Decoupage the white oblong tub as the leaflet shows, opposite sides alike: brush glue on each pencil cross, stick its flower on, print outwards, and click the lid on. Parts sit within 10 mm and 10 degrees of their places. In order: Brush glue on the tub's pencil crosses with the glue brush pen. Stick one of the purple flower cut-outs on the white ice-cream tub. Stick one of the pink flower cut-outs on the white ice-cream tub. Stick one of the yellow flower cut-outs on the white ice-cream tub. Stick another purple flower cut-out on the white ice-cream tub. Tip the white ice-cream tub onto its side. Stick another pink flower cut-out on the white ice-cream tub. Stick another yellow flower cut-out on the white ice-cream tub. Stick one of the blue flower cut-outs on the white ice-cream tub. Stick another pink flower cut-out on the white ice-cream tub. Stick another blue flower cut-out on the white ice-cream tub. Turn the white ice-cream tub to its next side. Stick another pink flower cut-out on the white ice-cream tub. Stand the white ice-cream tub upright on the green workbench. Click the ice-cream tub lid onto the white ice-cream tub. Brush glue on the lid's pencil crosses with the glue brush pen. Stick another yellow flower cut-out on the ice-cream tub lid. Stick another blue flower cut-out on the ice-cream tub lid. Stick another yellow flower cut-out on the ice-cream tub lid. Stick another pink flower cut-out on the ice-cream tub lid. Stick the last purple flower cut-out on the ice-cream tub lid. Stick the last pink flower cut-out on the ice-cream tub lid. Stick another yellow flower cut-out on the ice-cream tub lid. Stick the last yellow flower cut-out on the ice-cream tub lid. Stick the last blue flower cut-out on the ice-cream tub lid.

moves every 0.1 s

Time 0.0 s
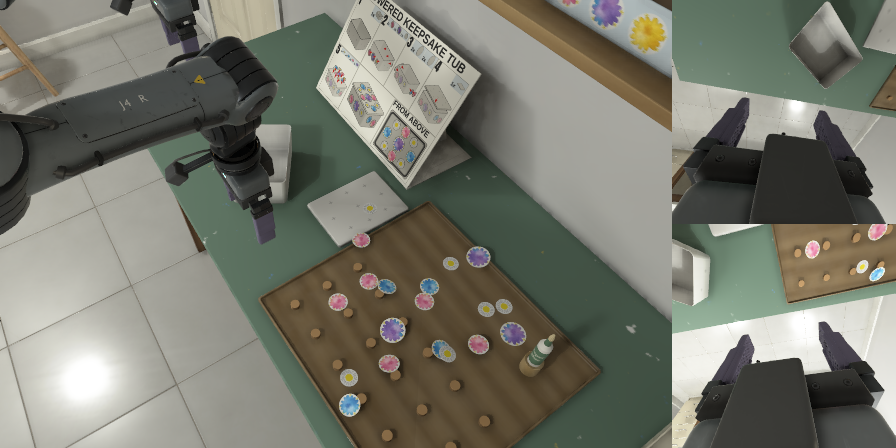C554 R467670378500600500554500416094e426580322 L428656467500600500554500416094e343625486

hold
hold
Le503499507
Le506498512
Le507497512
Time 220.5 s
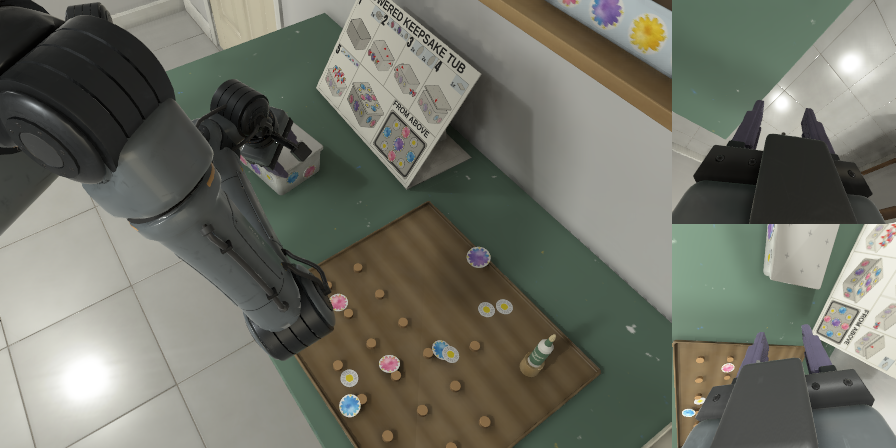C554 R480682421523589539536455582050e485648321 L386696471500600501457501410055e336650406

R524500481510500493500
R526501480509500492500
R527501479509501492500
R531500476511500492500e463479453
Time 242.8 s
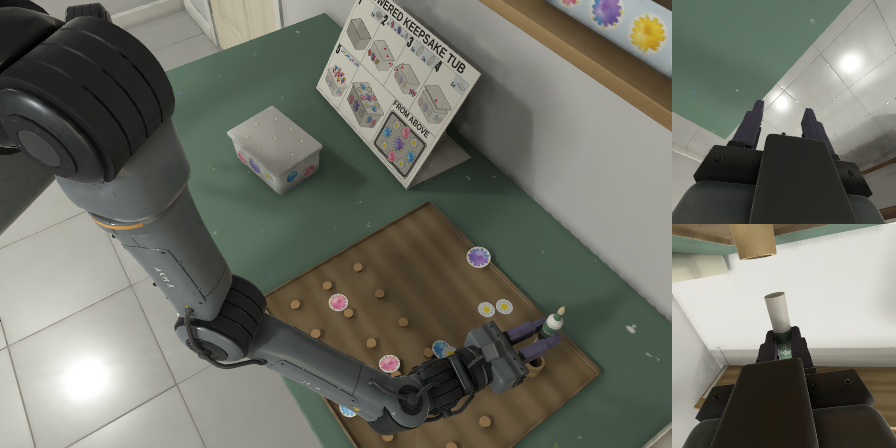C554 R590699340592500540460502592022e467653326 L386696471500600501457501410055e336650406

R503517494
R501510498
hold
hold
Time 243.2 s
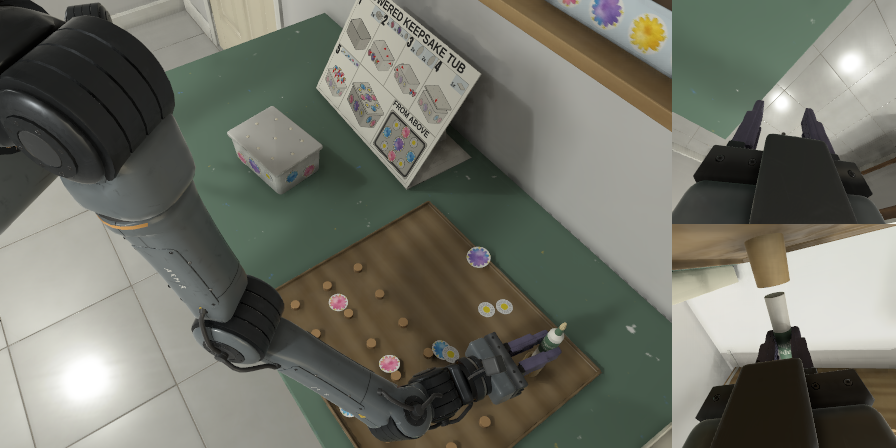C554 R590704338593500538462500593022e471652325 L386696471500600501457501410055e336650406

hold
R500503500
R500507500
R500508500
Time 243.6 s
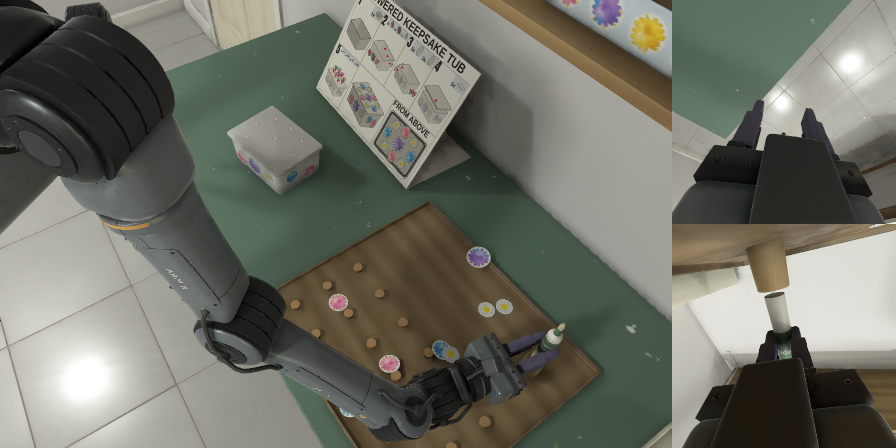C554 R590706338592500538462500592022e472652324 L386696471500600501457501410055e336650406

R500507500
R500504500
hold
hold
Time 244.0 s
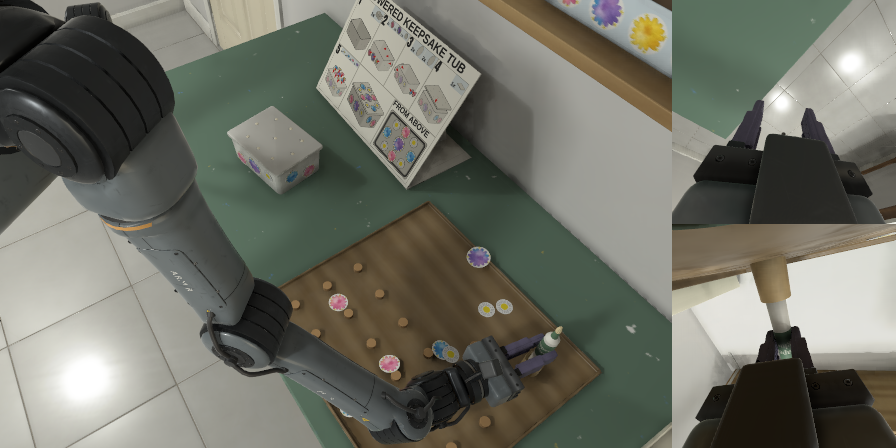C554 R590708338592500538462500592022e474652323 L386696471500600501457501410055e336650406

hold
hold
R501509501
R501518501
R501517500
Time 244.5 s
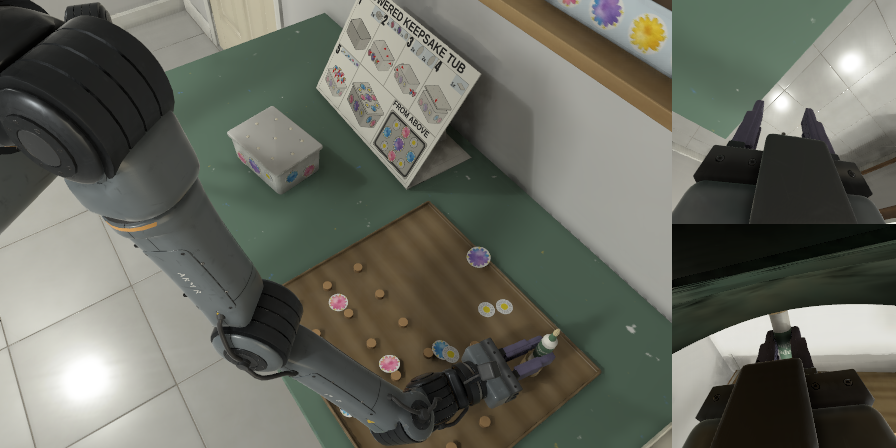C554 R590712338592500538462500592022e480650321 L386696471500600501457501410055e336650406

R501513499
hold
hold
R500500500
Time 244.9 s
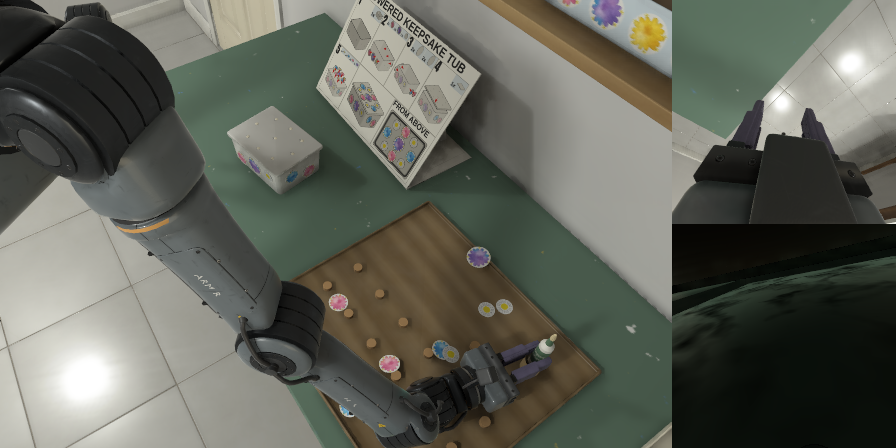C554 R590715338592500538462500592022e486647319 L386696471500600501457501410055e336650406

hold
R501500500500500500527
hold
hold
hold
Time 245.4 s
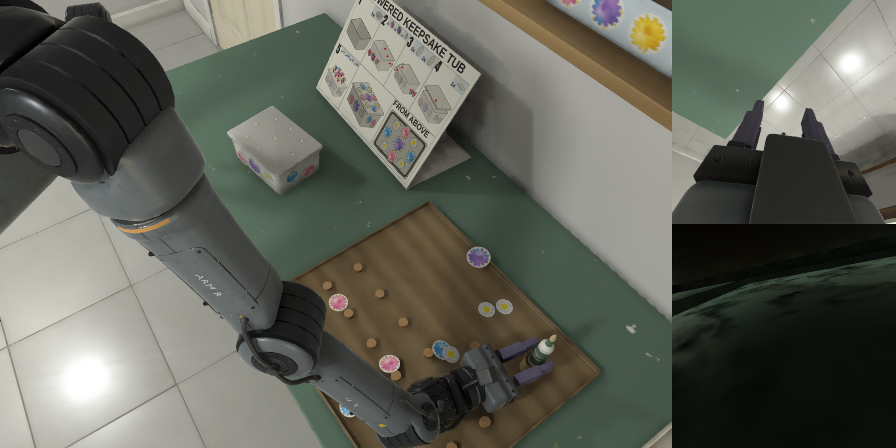C554 R591715338592500538462500592042e486647318 L386696471500600501457501410055e336650406

hold
R499500500
R498500500
R490498496
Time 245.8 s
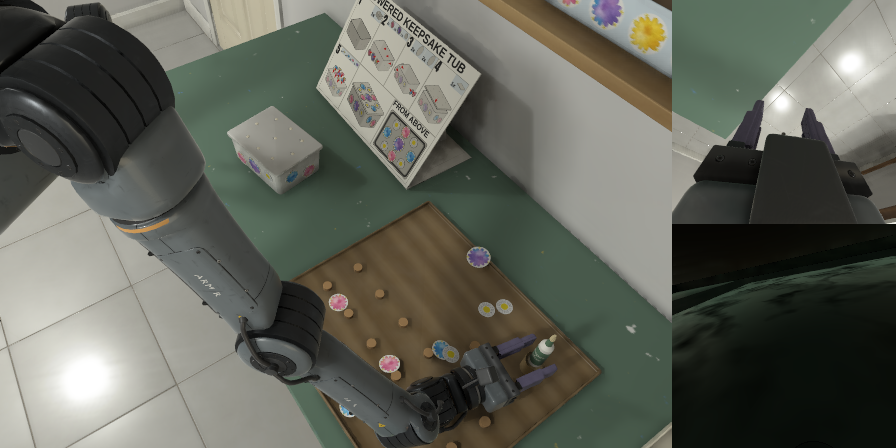C554 R590715338592500538462500592049e485647319 L386696471500600501457501410055e336650406

R481495492
R474488490
R474480490499500501500
R482486494494501509500
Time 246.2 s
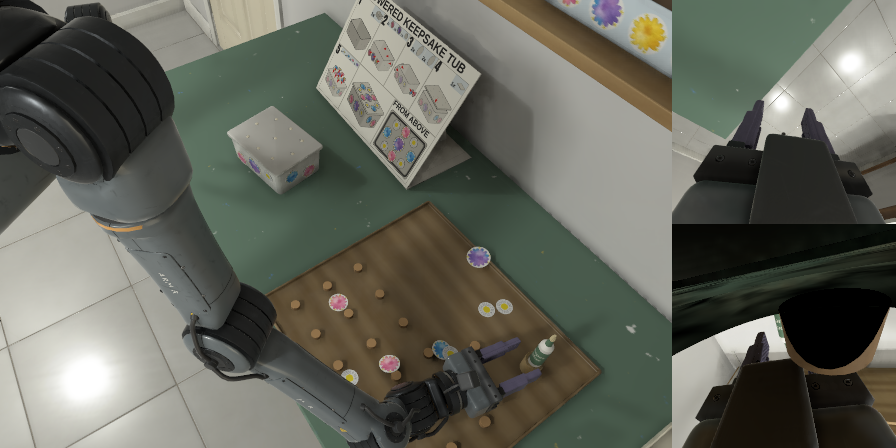C554 R580710334592501538462500592049e466653323 L386696471500600501457501410055e336650406

R490497498488502517500
R493501500486503521500
R493502500485504522500e477499529
R492503499485504522500e486498530
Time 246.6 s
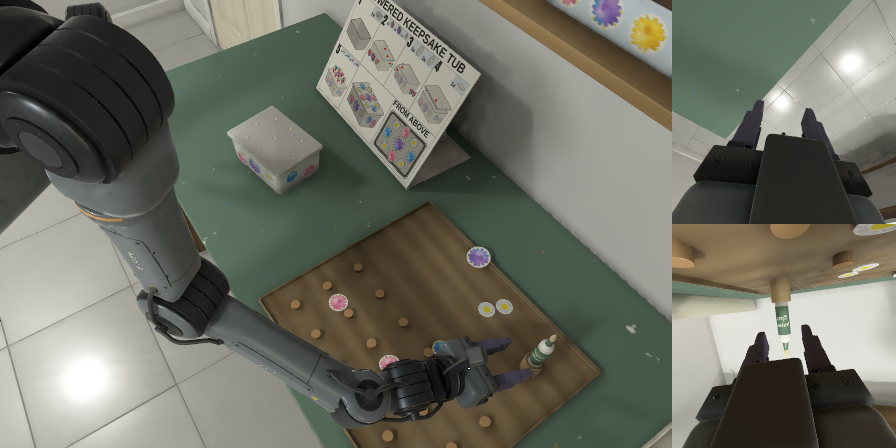C554 R576709333588536531464508593049e450654336 L386696471500600501457501410055e336650406

R492503499485503522500e491497525
R491503499485503522500
R491503499485503522500
R491503500486503522500
